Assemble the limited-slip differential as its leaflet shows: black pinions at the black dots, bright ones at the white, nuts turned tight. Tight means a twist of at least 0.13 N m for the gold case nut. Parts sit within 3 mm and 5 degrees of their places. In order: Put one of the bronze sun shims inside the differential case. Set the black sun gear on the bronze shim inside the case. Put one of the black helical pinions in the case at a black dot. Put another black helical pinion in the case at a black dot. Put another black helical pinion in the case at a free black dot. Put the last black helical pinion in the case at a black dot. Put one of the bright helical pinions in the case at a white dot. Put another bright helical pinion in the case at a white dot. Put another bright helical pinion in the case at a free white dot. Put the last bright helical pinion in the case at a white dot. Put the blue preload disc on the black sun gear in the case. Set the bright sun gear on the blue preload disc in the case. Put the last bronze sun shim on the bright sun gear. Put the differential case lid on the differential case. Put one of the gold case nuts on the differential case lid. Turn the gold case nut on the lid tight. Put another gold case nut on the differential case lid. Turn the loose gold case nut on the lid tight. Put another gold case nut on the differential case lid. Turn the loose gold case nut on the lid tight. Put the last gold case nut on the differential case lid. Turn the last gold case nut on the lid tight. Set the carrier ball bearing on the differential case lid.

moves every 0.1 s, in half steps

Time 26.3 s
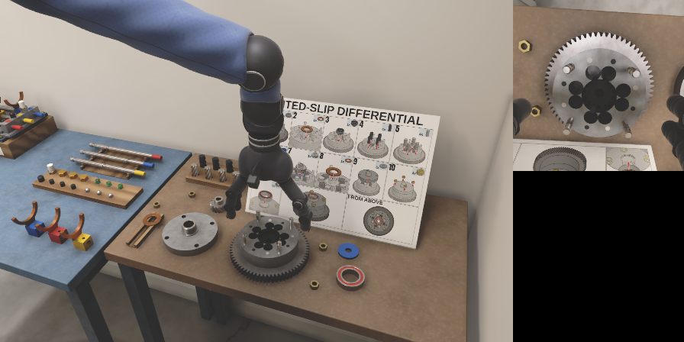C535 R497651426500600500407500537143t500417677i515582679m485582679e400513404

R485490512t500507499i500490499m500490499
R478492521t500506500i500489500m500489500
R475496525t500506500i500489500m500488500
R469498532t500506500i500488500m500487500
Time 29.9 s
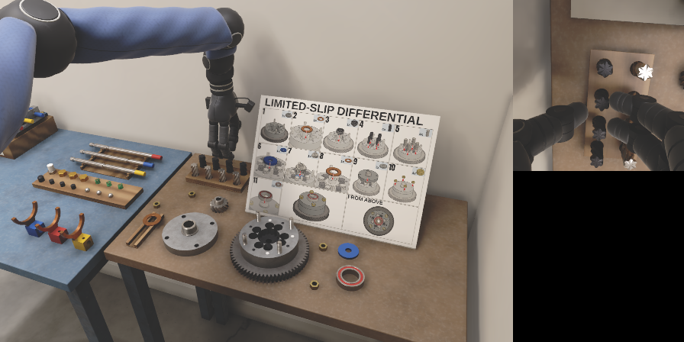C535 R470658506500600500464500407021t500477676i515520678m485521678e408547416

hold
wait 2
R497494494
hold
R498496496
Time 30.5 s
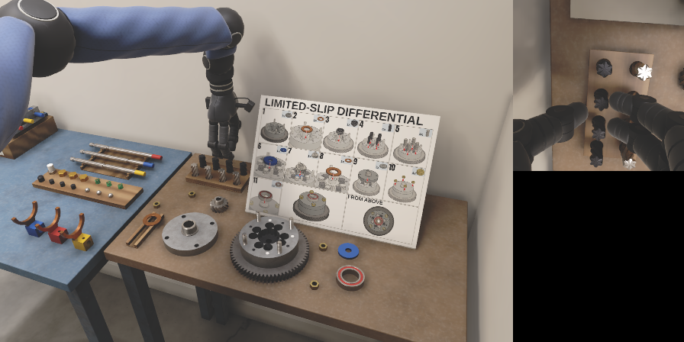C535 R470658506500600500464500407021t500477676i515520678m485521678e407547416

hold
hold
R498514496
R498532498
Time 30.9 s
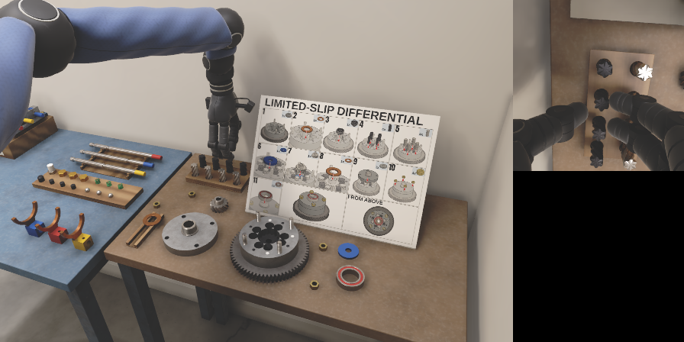C535 R470659506500600500464500407021t500477676i515520678m485521678e407547416

R500540498
R500532498
R498516496
R496502496500500500500
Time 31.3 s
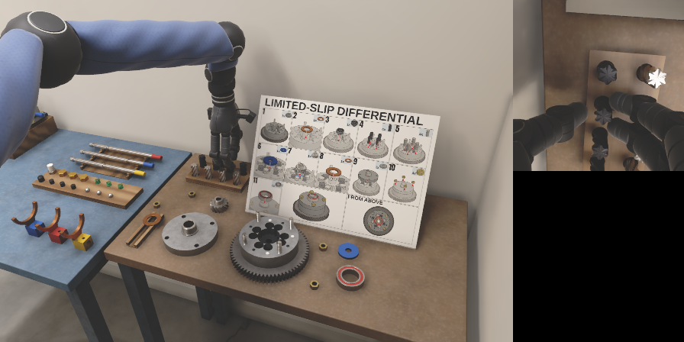C535 R470667506500600500464500407021t500477676i515520678m485521678e408552417

hold
hold
Rt500503500i500496500m500496500
Rt500504500m500495500
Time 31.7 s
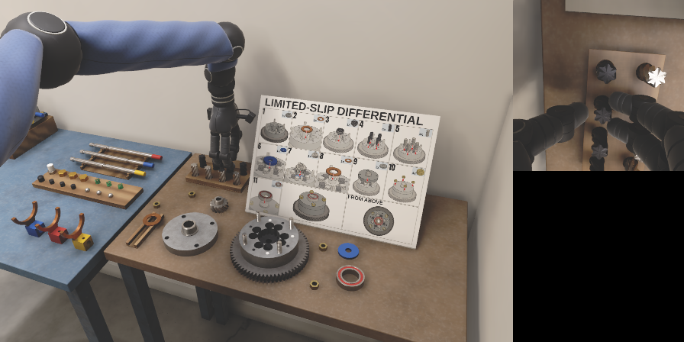C535 R470667506500600500464500407020t500478676i515520678m485520678e408552417

Ri500495500m500495500
Rt500504500i500495500m500495500
Rt500504500i500495500m500495500
Rt500504500i500495500m500499500
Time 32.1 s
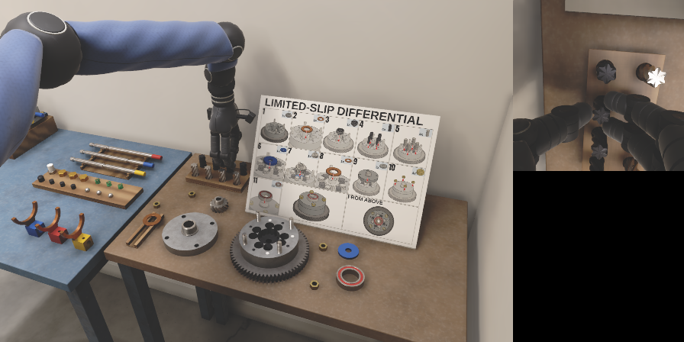C535 R470667506500600500464500407010t500482677i515514678m485515679e408552417

Rt500501499i500499499m500498499
Rt500505498i500497498m500495498
Rt500508496i500494497m500492496
Rm500492497
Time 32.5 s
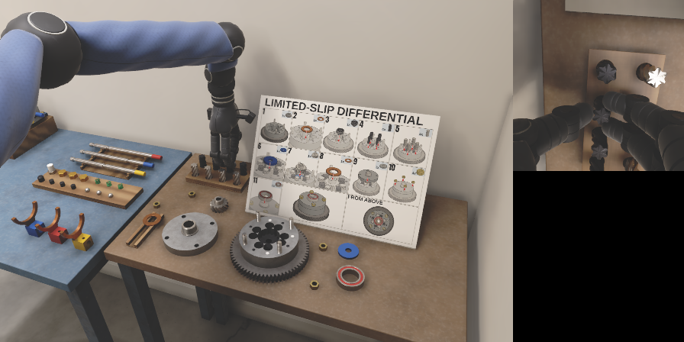C535 R470667506500600500464500407008t500484676i515513677m485514678e408552417

Rt500509497i500494498m500492497
Rt500505498i500497499m500495498
R500494496
R500486496m500494498
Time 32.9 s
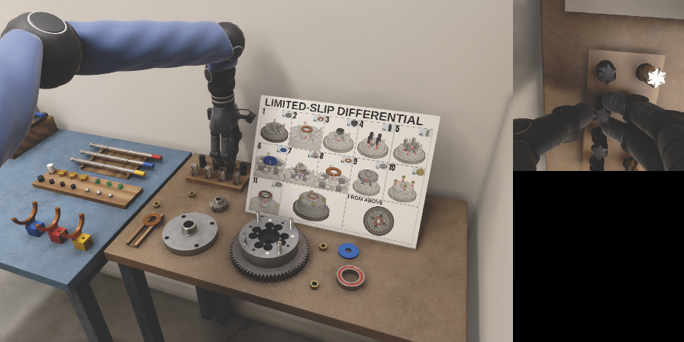C535 R470667506500600500464500407008t500484676i515513677m485514678e408552417

R498474496
R498452496
R498430496
R500402496t500506498i500496499e532436484
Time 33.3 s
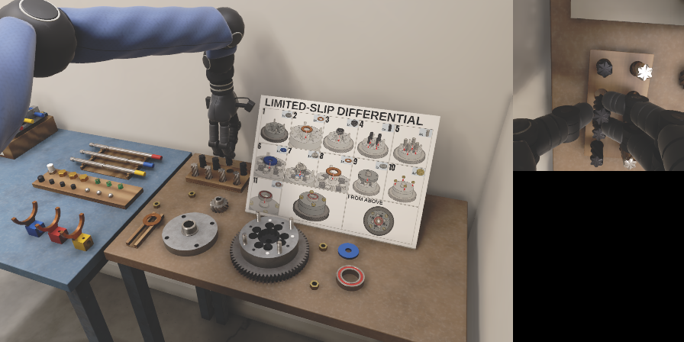C535 R470656506500600500464500407008t500484676i515513677m485514678e408547416

R501384492t500507497i500495498m500493497e536422480
R507374475t500508497i500494498m500492497e526420477
R517390454e511420473
R532428422e495430476
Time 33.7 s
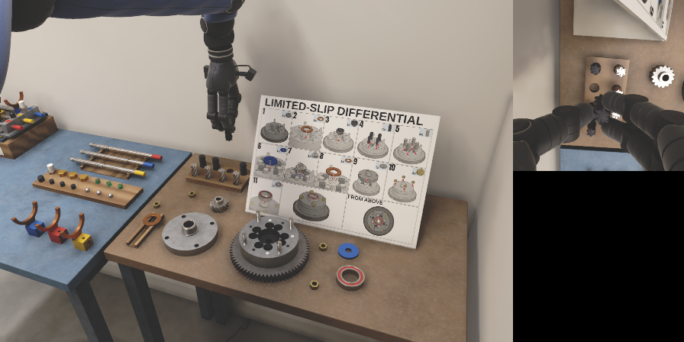C535 R473633500500600501464501407007t500484676i515513677m485514678e408527410

R545470394498502500500i500495498
R551502380
R551514382
R551520382
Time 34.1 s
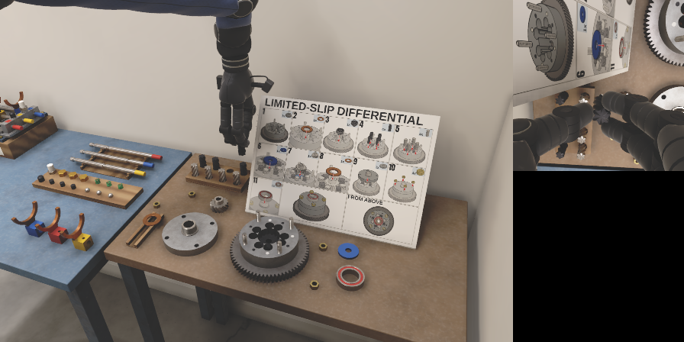C535 R484633476500600501463500407007t500484676i515513677m485514678e400519407

R553522379
R553520379e502510504
R553520377e511510505
R551524380
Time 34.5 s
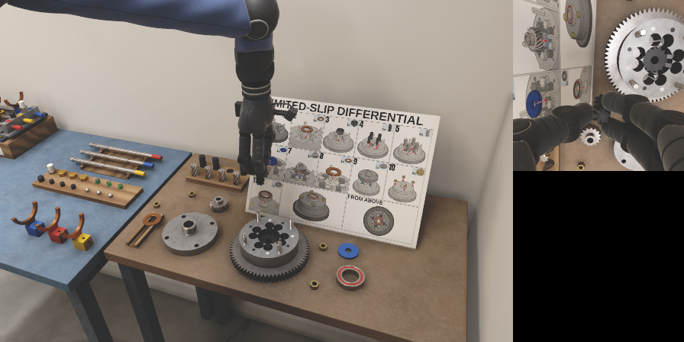C535 R493638454499600501463500407007t500484676i515513677m485514678e398519407

R548530390
R538546411
R529556434
R514552464
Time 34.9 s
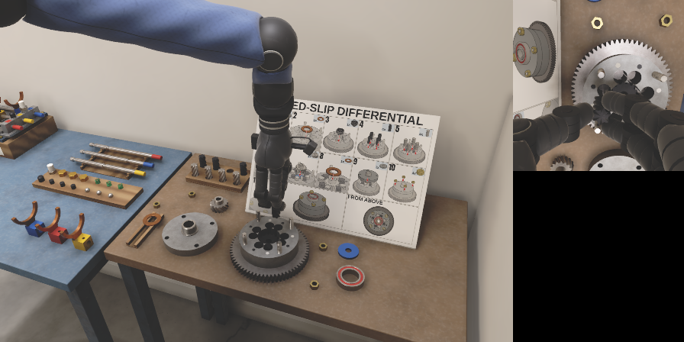C535 R502647435500600500463500407007t500484676i515513677m485514678e400525410

R504536485500502500500
R497516494
hold
hold
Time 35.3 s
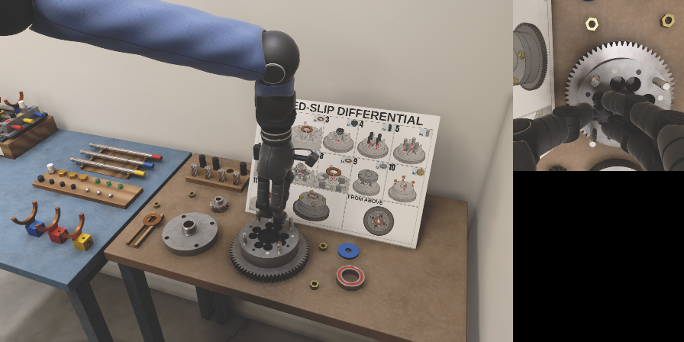C535 R502653434499600500462500407007t500484676i515513677m485514678e401528411

hold
R500496500
hold
R500498498500500498500
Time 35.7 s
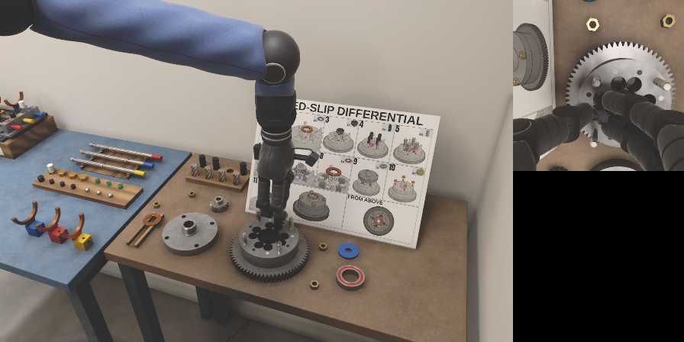C535 R503653434500600500462500407007t500484676i515513677m485514678e402528411

R498502498498500496500
R496506500
R498506498
R500506496
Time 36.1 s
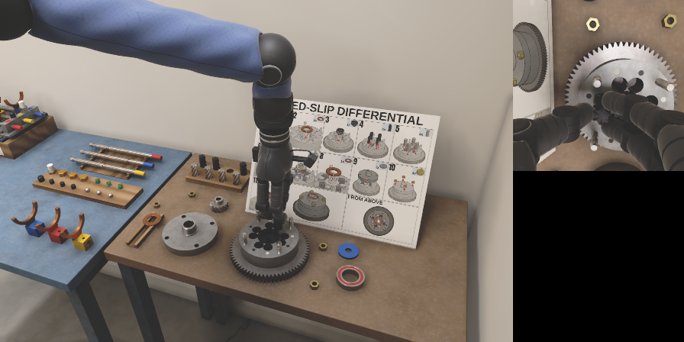C535 R503655434501600499462499407007t500484676i515513677m485514678e400530412

R500506496
R498506498
R498506498
R500506498
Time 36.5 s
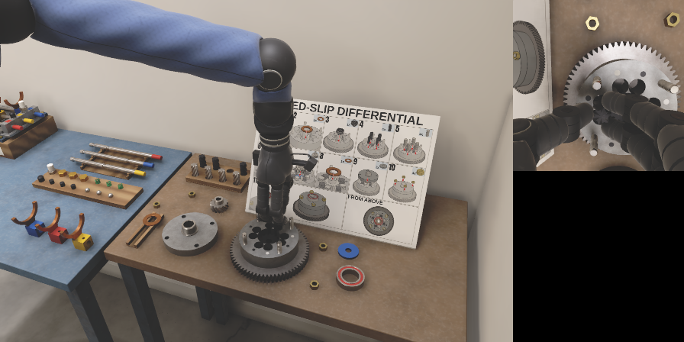C535 R502657434501600499462499407007t500484676i515513677m485514678e400532412

R500506498
R500506496
R498506496
R498506498
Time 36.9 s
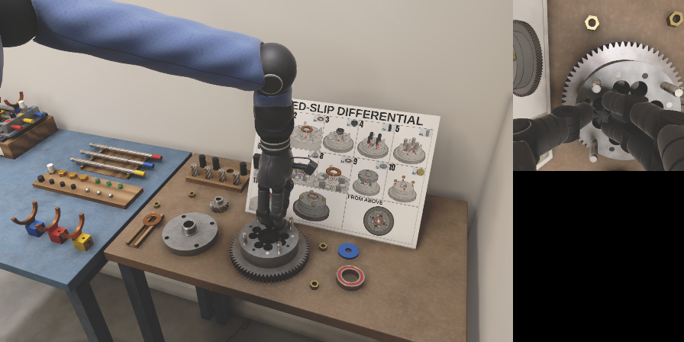C535 R503659434501600499462499407007t500484676i515513677m485514678e401533412

R498506498
R498506498
R498506496
R500504498
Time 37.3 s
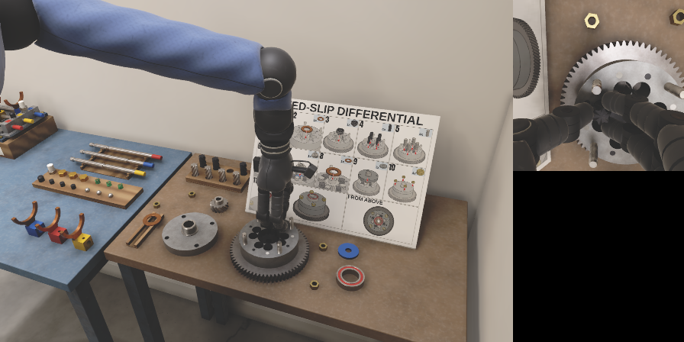C535 R503661434501600499462499407007t500484676i515513677m485514678e401534413

R500500498
hold
hold
R498496498t500504499i500498499m500496499
Rt500501500i500499500m500499500
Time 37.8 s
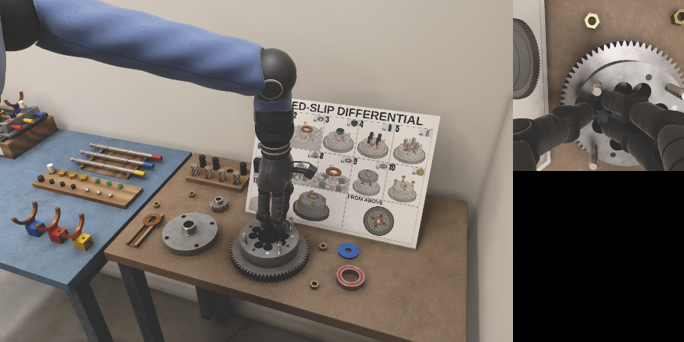C535 R503661434501600499462499407007t500484676i515513677m485514678e401535413

Rt500498500i500501500m500502500
Rt500497500i500503500m500503500
Rt500496500i500504500m500504500
Ri500504500
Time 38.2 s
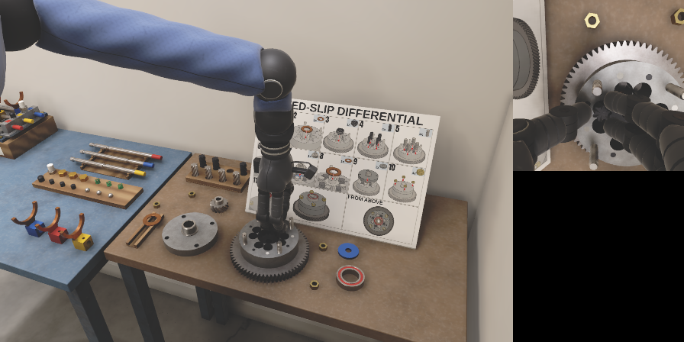C535 R503661434501600499462499407013t500480676i515515678m485517678e401535413

Rt500499500i500505500m500503500
Rt500499500
Rm500502500
Rt500499500
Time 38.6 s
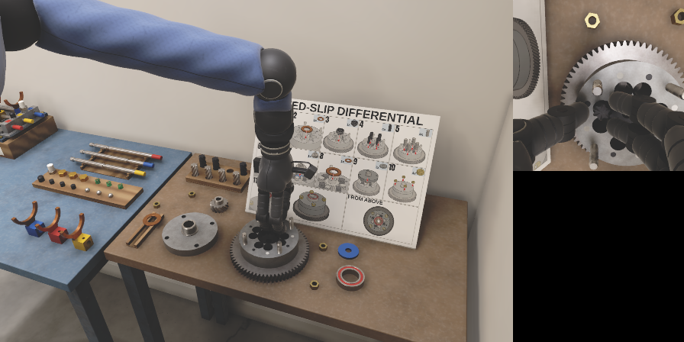C535 R503661434501600499462499407019t500479676i515520678m485520678e401535413

R498490496i500501500e512496499
R498476496t500499500
R500452496
R500422498
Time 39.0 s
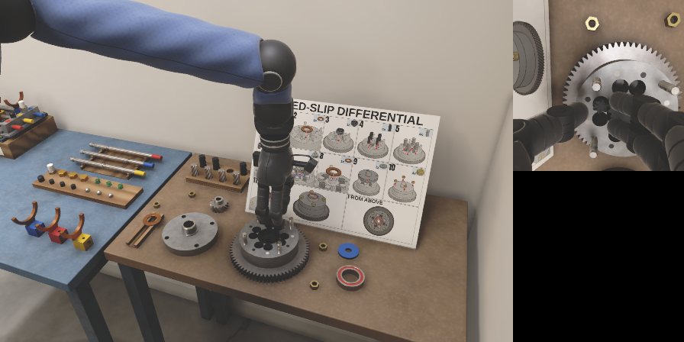C535 R503655434501600499462499407021t500478676i515521678m485521678e401531412

R475426515
R436464543
R403500571
R390516583500498500500
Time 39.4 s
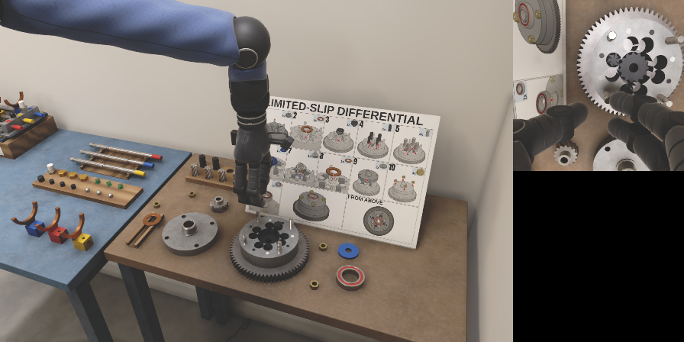C535 R489649445501600499463499407021t500478676i515521678m485521678e391526410

R388520581e445512498
R388520579
R388518581502500502500
R390520581
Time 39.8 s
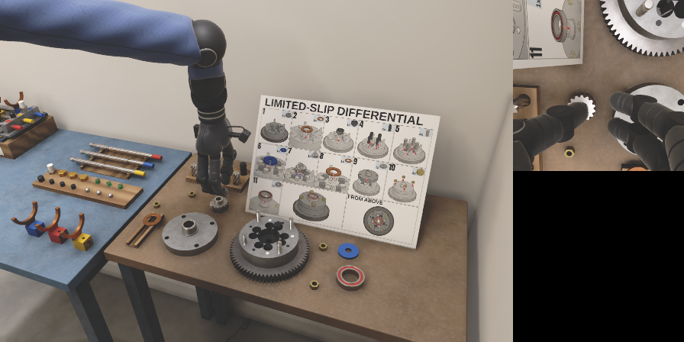C535 R466654462501600499463499407021t500478676i515521678m485521678e378528408

R398520592
R419516606
R455512620
R496506627502498502500e598534527
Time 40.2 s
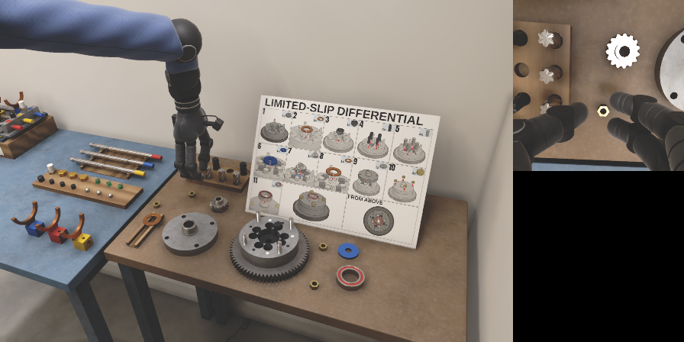C535 R452658485501600498463499407021t500478676i515521678m485521678e376533410

R526500626
R541496610
R536494585
R525492558
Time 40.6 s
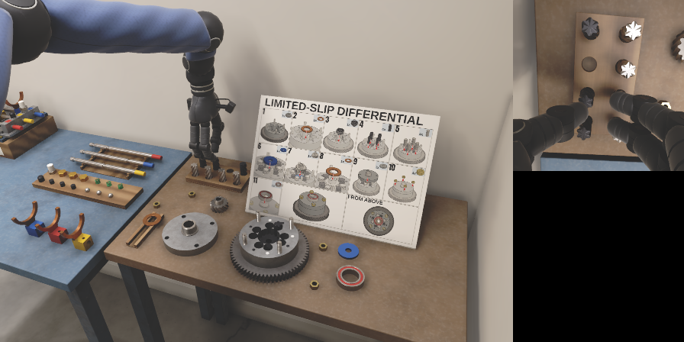C535 R457659506500600498464498407021t500478676i515521678m485521678e400540414

R516494532
hold
R502496500
hold
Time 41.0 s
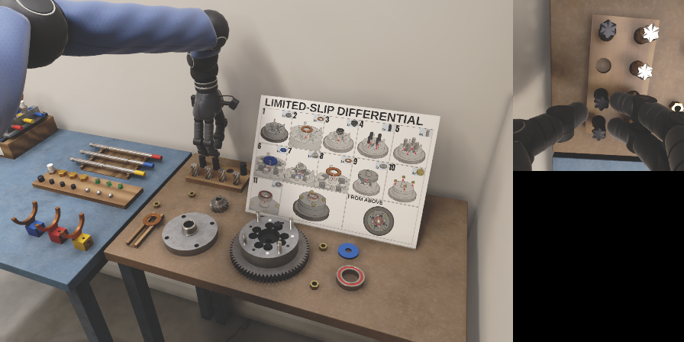C535 R460658510500600499464499407021t500478676i515521678m485521678e406543415

hold
hold
hold
hold
hold
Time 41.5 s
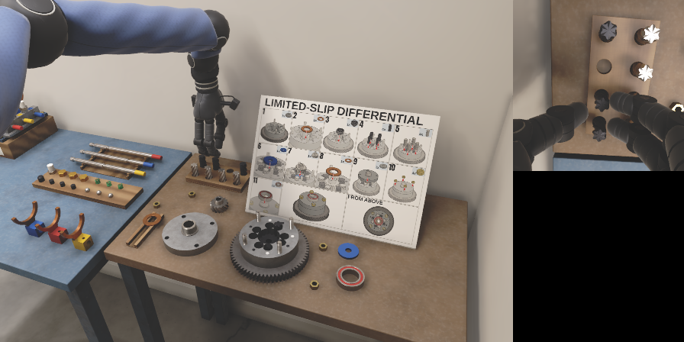C535 R460659510500600500464500407021t500478676i515521678m485521678e406543415

R500516496
R500532498
R498540498
R498530498
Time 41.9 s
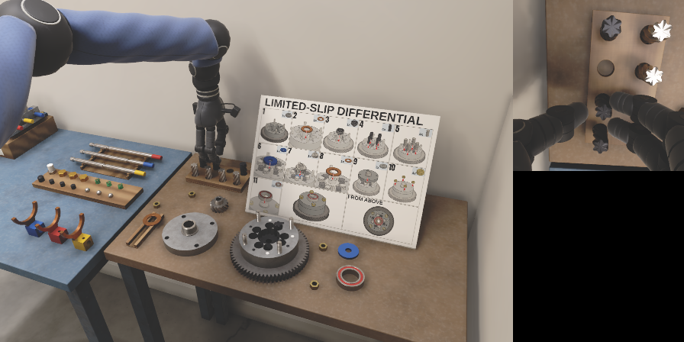C535 R460665511500600499464499407021t500478676i515521678m485521678e406546416

R497516494
hold
hold
hold
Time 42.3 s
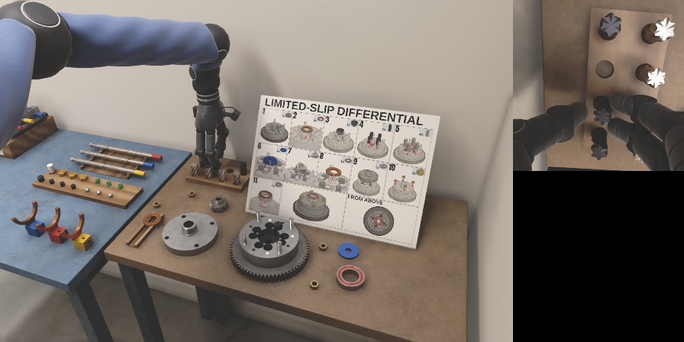C535 R460667510500600500464500407021t500478676i515521678m485521678e406548416

Rt500504500i500497500m500495499
Ri500496500
Rt500504500m500495500
Rt500504500i500496500m500496500
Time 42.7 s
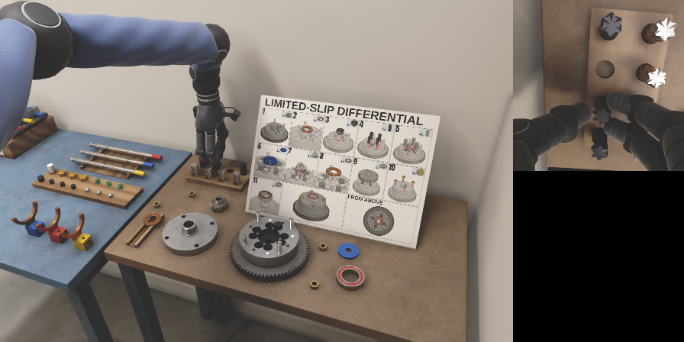C535 R460667510500600500464500407013t500482676i515517678m485516678e406548416

Rt500504500i500496500m500496500
Rt500504500i500496500m500495500
Rt500501500i500501500m500499500
Rt500503499i500498499m500497499
Rt500507497i500495498m500495497
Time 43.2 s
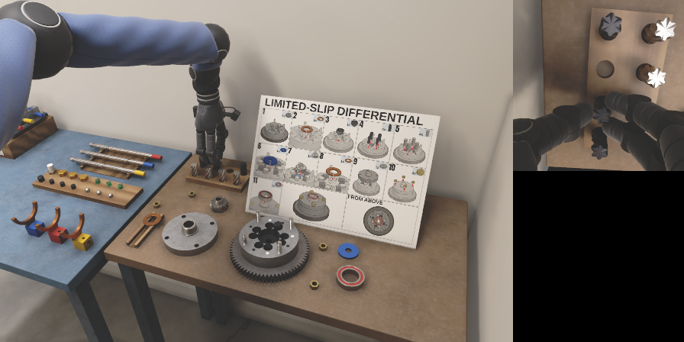C535 R460667510500600500464500407010t500483677i515516678m485515679e406548416

Rt500510496i500493498m500492497
Rt500509496m500493497
Rt500509496i500493497m500492497
R500494496
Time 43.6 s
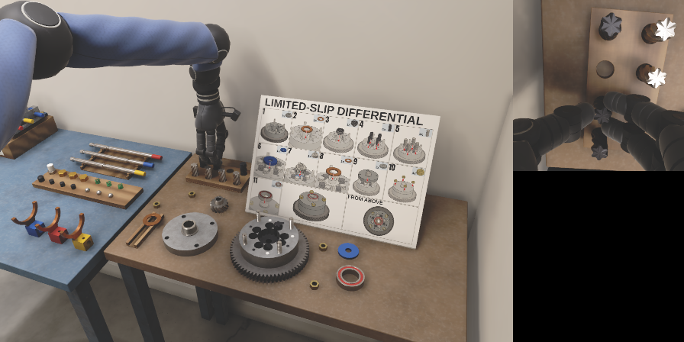C535 R460667510500600500464500407007t500485676i515514678m485514678e406548416

R500486498i500494498
R498474498
R498450496
R501432488502498500500
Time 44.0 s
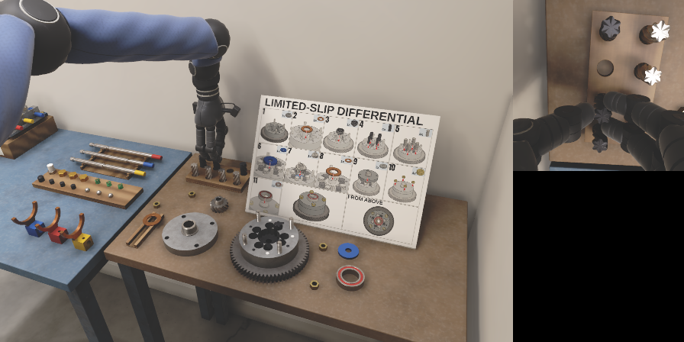C535 R460662510500600500464500407007t500485676i515514678m485514678e406545415

R513434450500494500500
R528448410500490500500
R539470383500490500500
R542484375498492500500e459476491
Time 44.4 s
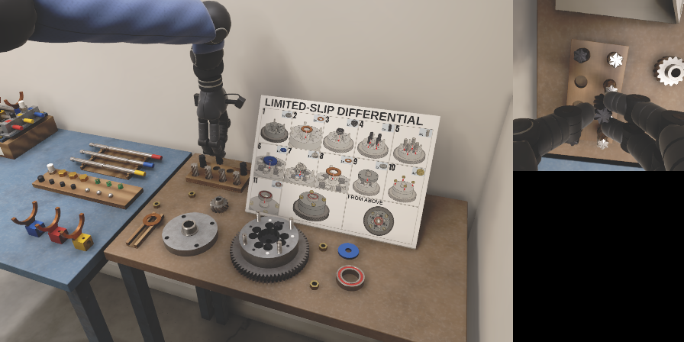C535 R465652495500600501469501405007t500485676i515514678m485514678e395534412

R544494370498492500500e467486494
R544494372498490500500e473492495
R544496368498490498500e482498498
R544496370496492498500
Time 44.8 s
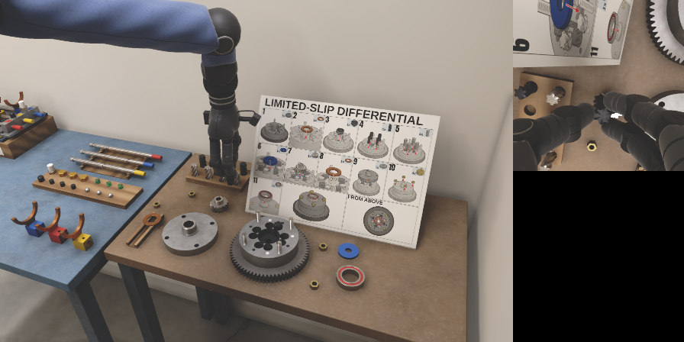C535 R474651469499600502475501403007t500485676i515514678m485514678e386529410

R546496368496492498500
R544496370498490498500
R544496370498490500500
R544496372498492500500e521504504
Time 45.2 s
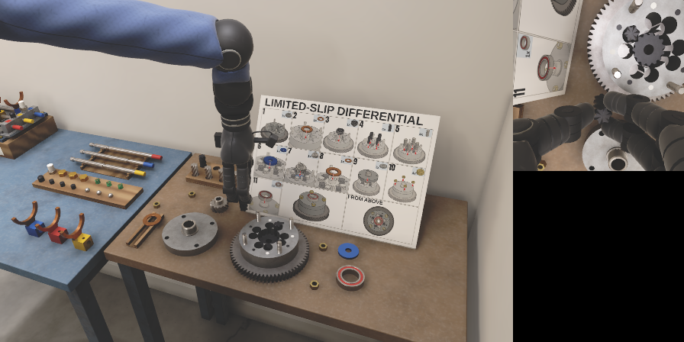C535 R484650443500600502482501402007t500485676i515514678m485514678e384529410

R541500383496494500500e528498503
R531504404498494498500e540476496
R522508431498494498500e536476496
R512510460498494500500
